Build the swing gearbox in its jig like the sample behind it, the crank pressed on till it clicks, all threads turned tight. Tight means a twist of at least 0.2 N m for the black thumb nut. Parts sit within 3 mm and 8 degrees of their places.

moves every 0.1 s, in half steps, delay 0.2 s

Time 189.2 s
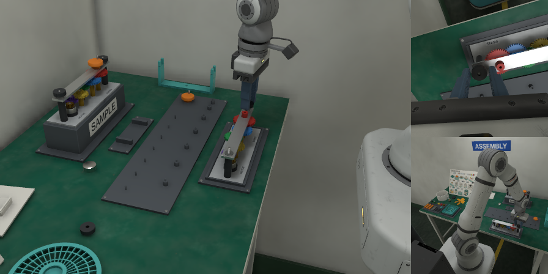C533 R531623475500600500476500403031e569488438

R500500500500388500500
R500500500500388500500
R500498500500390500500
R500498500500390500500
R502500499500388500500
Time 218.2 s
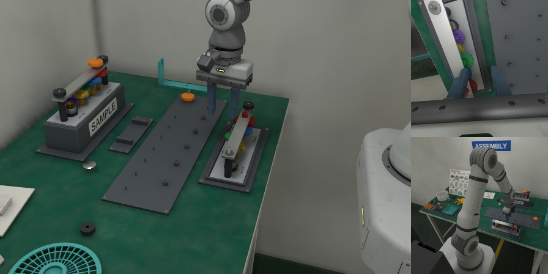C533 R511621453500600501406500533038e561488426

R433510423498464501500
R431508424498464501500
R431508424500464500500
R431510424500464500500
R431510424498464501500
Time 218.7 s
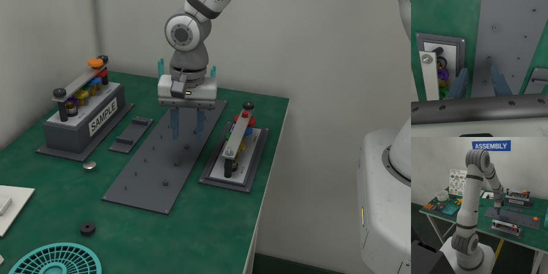C533 R493623432500600500400500500038e550492417

R434510425498466501500
R434510425500466500500
R431510424500464500500
R431510424498464501500
R431508424498464501500
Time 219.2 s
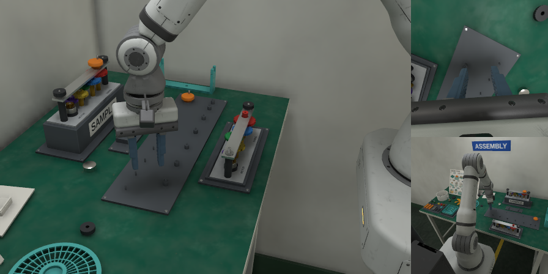C533 R475626411500600501406501467038e538500407

R431510424500464500500
R433514426500464500500
R444518437498464501500
R458522451498466501500
R476526473500480500500
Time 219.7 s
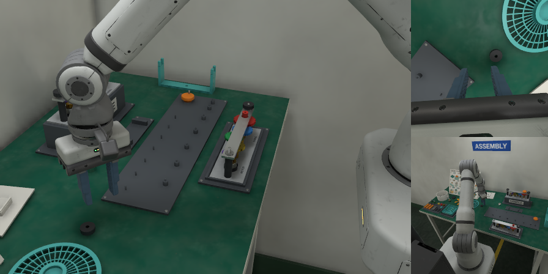C533 R457629391500600500422500437038e528511396

R492526491500492500500
R500516500
R501506502
hold
hold
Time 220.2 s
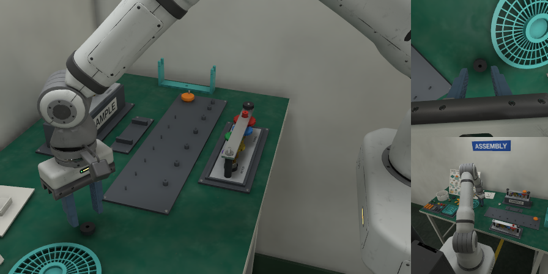C533 R454634388500600500429500430038e525516394

hold
R502510499
R502522499
R502528499
R502526499
R502520499
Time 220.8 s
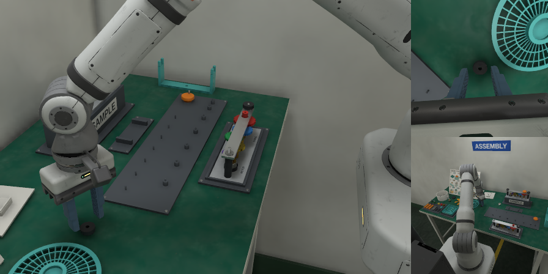C533 R454638388500600500429500430038e523518394

R499512498
hold
hold
R503500500500500500479
hold
R500498500
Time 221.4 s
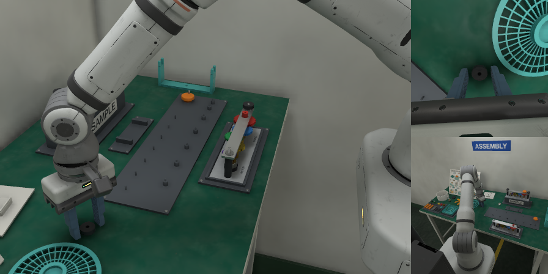C533 R454641387500600500429500430038e522520394

hold
hold
hold
R500500500500500500493
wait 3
R503484500500496500504
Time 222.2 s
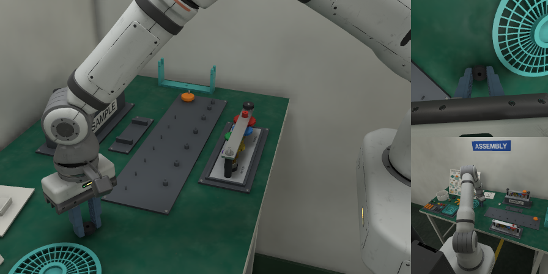C533 R454641387500600500429500430023e522520394

R508468504500492500500
R529458517500480500500
R553460534500470500500
R569462544500466500500
R577468548500466500500
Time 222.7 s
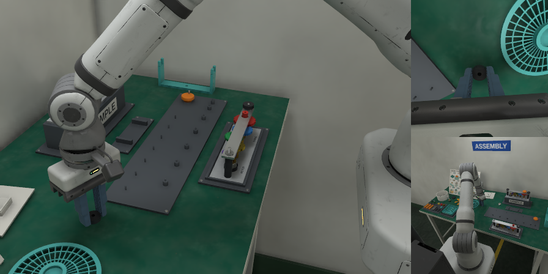C533 R462633392500600500442500419023e528512396

R580470548499466498500
R579472550500466497500
R577472548502464499500
R579472547502464499500
R580470548500466500500
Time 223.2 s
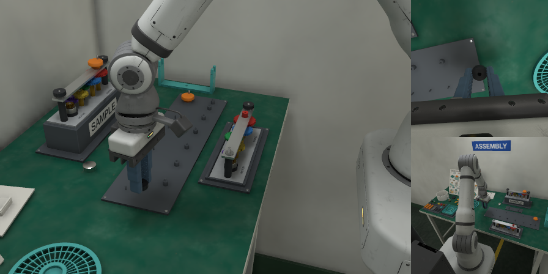C533 R481626404500600500468500405023e542497403

R579470550500466500500
R579472550502466499500
R579472550500466497500
R577472548500464497500
R577474548500464500500
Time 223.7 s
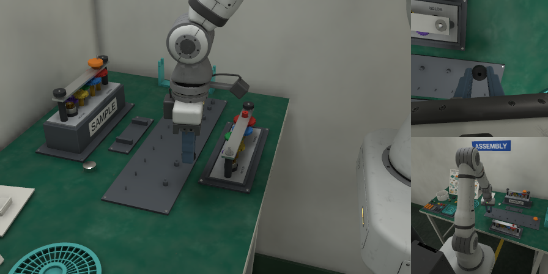C533 R504617419500600500503500400023e558486409

R569484542500466500500
R556496534502468499500
R532512520502478499500
R511522507
R503518500
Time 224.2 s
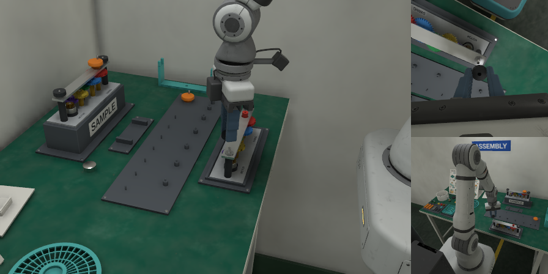C533 R518616428499600500528500404023e569481413

R499508498
hold
hold
hold
hold
R500502500
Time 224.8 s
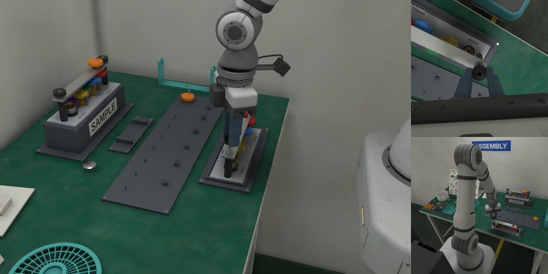C533 R519618428500600500529500404023e567482414

R498506501
R498512501
R500516500
hold
R500504500
hold
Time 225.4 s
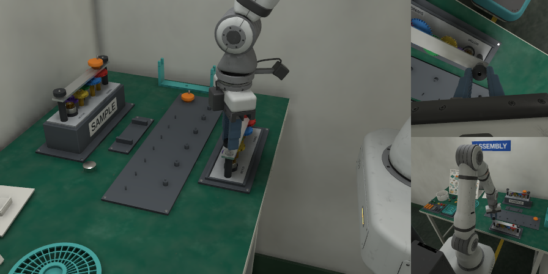C533 R518621428500600500529500404023e565483414

hold
hold
hold
R500500500500456500500
R500502500500412500500
R501504502500396500500
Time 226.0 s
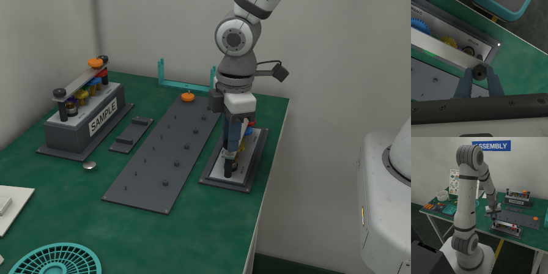C533 R518621428500600500540500409023e565483414

R501504502500402500500
R500502500500438500500
hold
R500498500500496500500
hold
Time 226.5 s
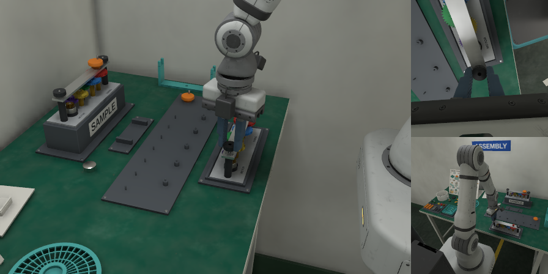C533 R518622428500600500588500453023e564484415

hold
R500504500
R500506500500508500500
R500506500500544500500
R500502500500582500500
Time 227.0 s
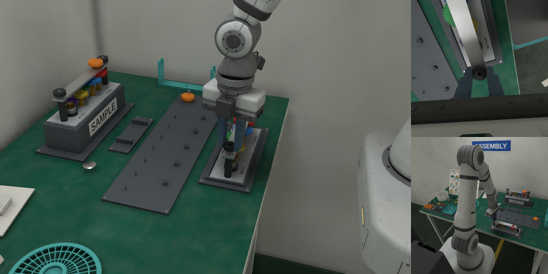C533 R518623428500600500585500448023e563484415

R502498499500600500500
R502500499500602500500
R502500499500604500500
R502498499500604500500
R502498499500604500500
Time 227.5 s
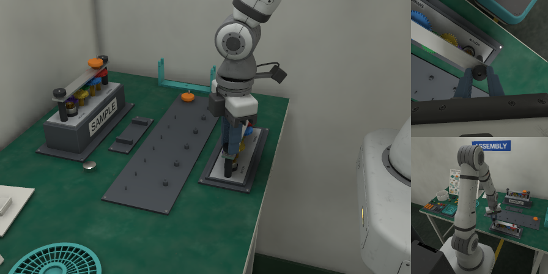C533 R518623428500600500519500402023e563484415

R500500497500604500500
R499500498500604500500
R500498500500604500500
R500498500500604500500
R500498500500604500500
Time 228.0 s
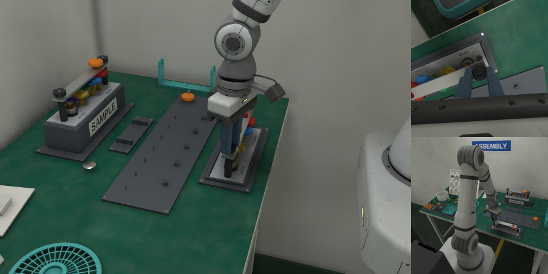C533 R518623428500600500430500429023e563484415

R500498500500606500500
R500498500500606500500
R500498500500604500500
R500498500500604500500
R500498500500604500500
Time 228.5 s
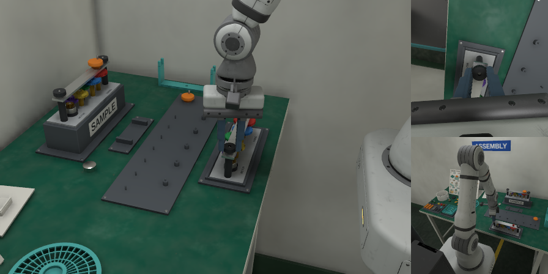C533 R518623428500600500402500518023e563484415

R500498500500604500500
R500498500500604500500
R500498500500604500500
R500498500500604500500
R500498500500598500510
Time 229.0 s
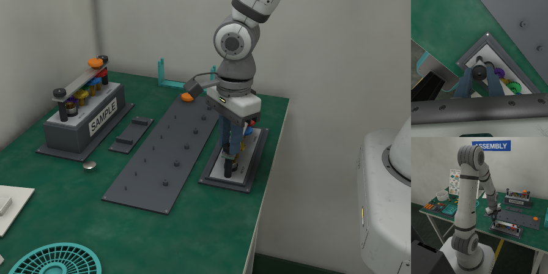C533 R518623428500600500468500595023e563484415

R500498500500564500508
R500498500500526500500
hold
hold
hold
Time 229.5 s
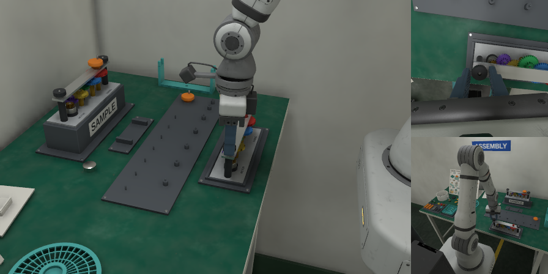C533 R518623428500600500506500600031e563484415

hold
hold
hold
R500502500
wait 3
R500500500500454500500
R500500500500408500500
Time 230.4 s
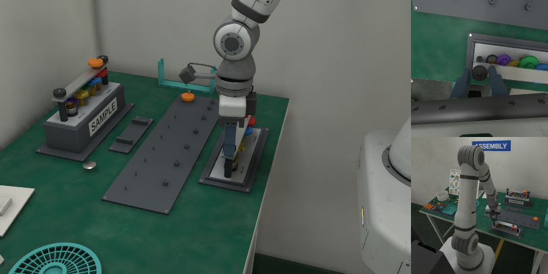C533 R518623428500600500506500600031e563484415

R500500500500390500500
R503500500500390500500
R503500500500390500500
R500498500500388500500
R500498500500388500500
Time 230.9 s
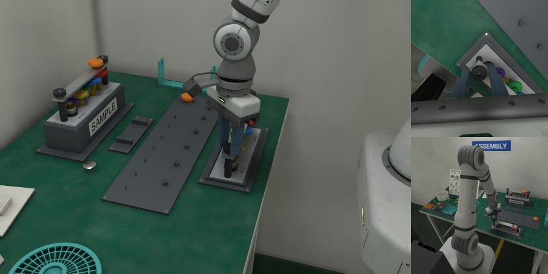C533 R518623428500600500429500571031e563484415

R500500500500388500500
R500500500500388500500
R500500500500390500500
R500500500500390500500
R500500500500388500500
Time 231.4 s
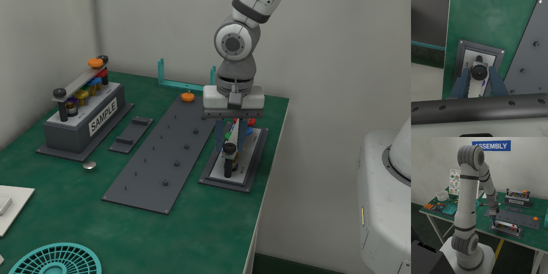C533 R518623428500600500403500475031e563484415

R500500500500388500500
R500500500500388500500
R500500500502390499500
R500498500502390499500
R502498499500388500500
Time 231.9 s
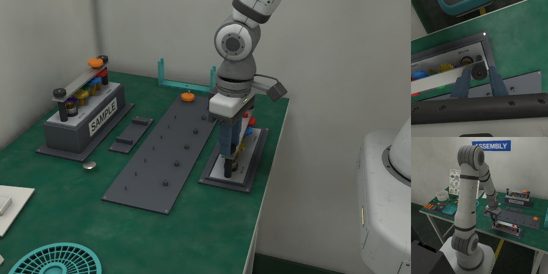C533 R518623428500600500482500402031e563484415

R501500502500388500500
R501500502500388500500
R500500500499388498500
R502500499500388500500
R500500500500390500500
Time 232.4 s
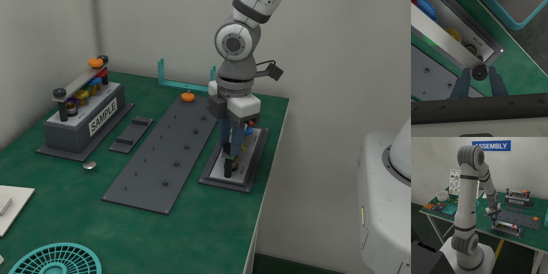C533 R518623428500600500569500427031e563484415

R500498500500390500500
R500500500500388500500
R500500500500388500500
R500500500500388500500
R500500500500388500500
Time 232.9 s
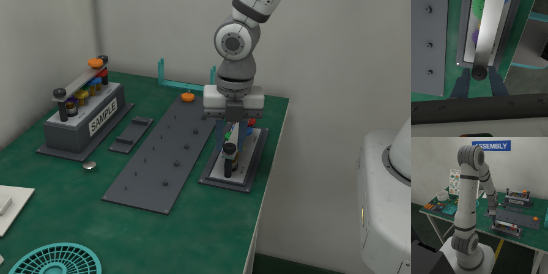C533 R518623428500600500598500522031e563484415

R500500500500396500487
R500498500500434500500
R500498500500474500500
R500500500500494500500
hold
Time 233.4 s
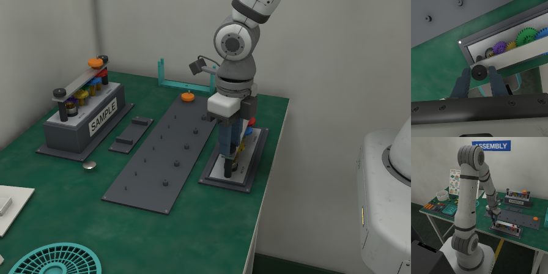C533 R518623428500600500551500586025e563484415

hold
R500500500500500500494
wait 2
R500500500500546500500
R500500500500592500500
R500500500500610500500
R500500500500610500500
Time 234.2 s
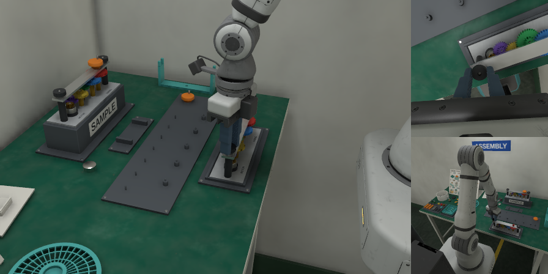C533 R518623428500600500568500573024e563484415

R500500500501610502500
R500500500501612502500
R500500500500612500500
R500500500500612500500
R500500500500612500500
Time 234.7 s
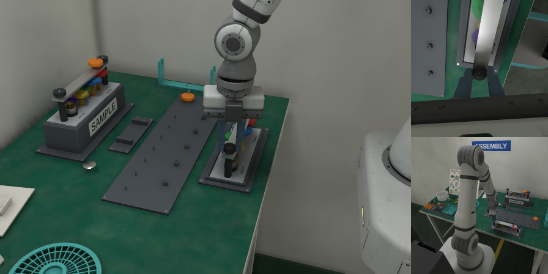C533 R518623428500600500598500479024e563484415

R500500500500610500500
R500500500500610500500
R500500500500612500500
R502500499500612500500
R502500499500610500500
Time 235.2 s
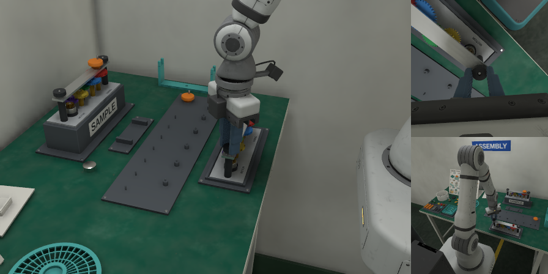C533 R518623428500600500522500402024e563484415

R502500499500610500500
R502500499500612500500
R502500499500612500500
R502500499500612500500
R502500499500612500500
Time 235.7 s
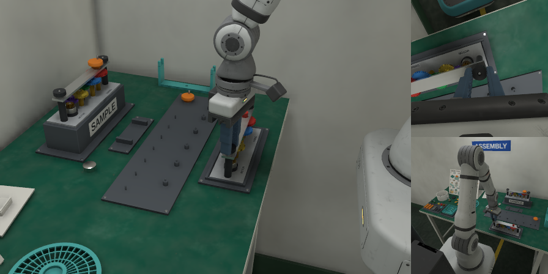C533 R518623428500600500435500424024e563484415

R502500499500612500500
R502500499500610500500
R500500500500610500500
R500500500500612500500
R500500500502612499500
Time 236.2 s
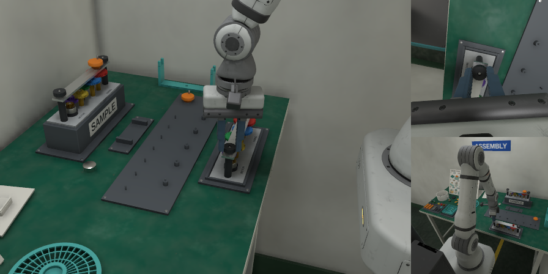C533 R518623428500600500401500517024e563484415

R500500500502612499500
R500500500500610500500
R500500500500610500500
R500500500500604500510
R500500500500568500508
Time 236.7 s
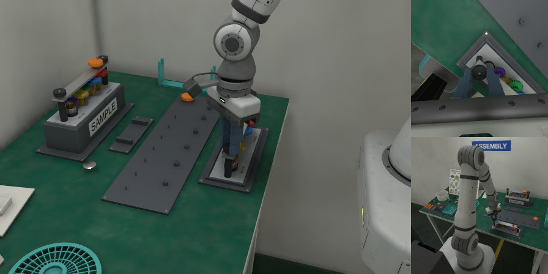C533 R518623428500600500464500593024e562484415

R500500500500528500500
hold
hold
hold
hold
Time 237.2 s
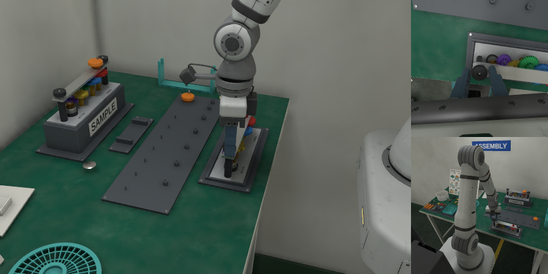C533 R518623428500600500505500600032e562484415

R500500500500454500500
R500500500500408500500
R500500500500390500500
R502500499500390500500
R502500499500390500500
R500498500500388500500
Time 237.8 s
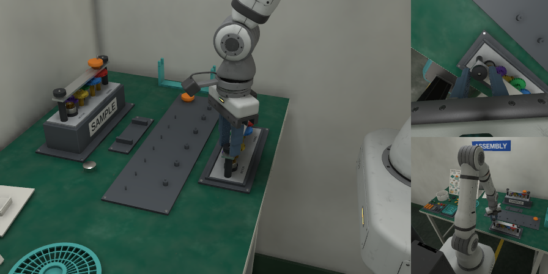C533 R518624428500600500436500577032e562484415

R500498500500388500500
R500500500500390500500
R500500500500390500500
R500500500500388500500
R500500500500388500500
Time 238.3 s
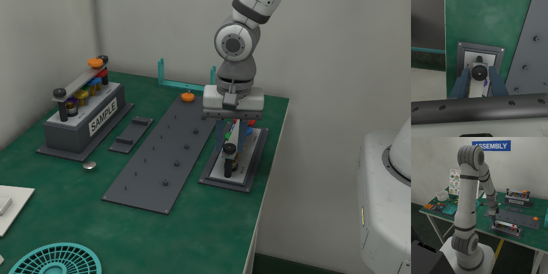C533 R518623428500600500403500474032e563484415

R500500500499390498500
R501500502499390498500
R501500502500388500500
R500500500500388500500
R499498498500388500500
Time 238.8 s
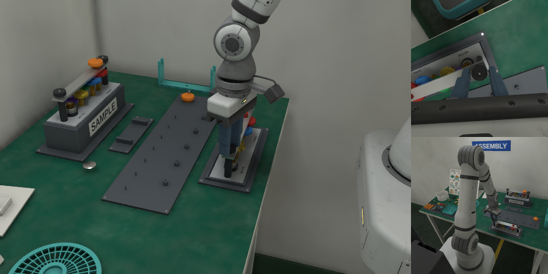C533 R518624428500600500463500407032e563484415

R500500500500390500500
R500500500500390500500
R500500500500388500500
R500500500500388500500
R500500500500390500500
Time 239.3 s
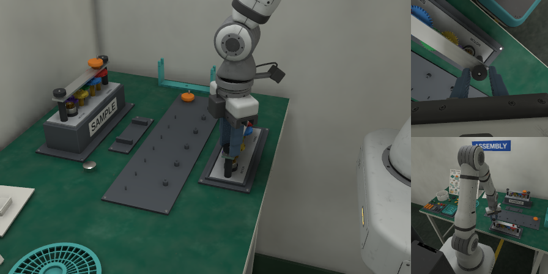C533 R518624428500600500569500428032e562484415

R500498500500390500500
R500498500500388500500
R500500500500388500500
R500500500500390500500
R500500500500390500500
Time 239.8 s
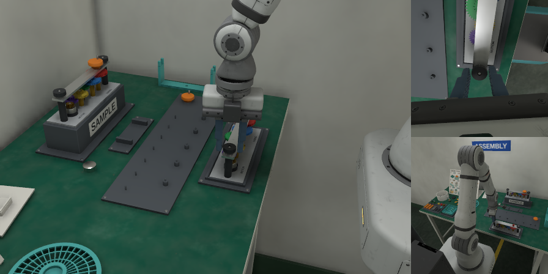C533 R518623428500600500599500512032e562484415

R500500500500388500500
R500500500500396500487
R500500500500432500500
R500500500500472500500
hold
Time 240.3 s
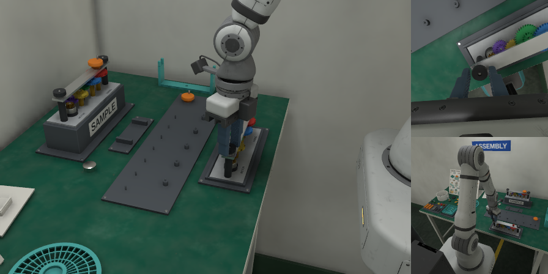C533 R518624428500600500550500586025e562484415

hold
R503498500500500500493
R503498500500500500504
hold
R500500500
hold
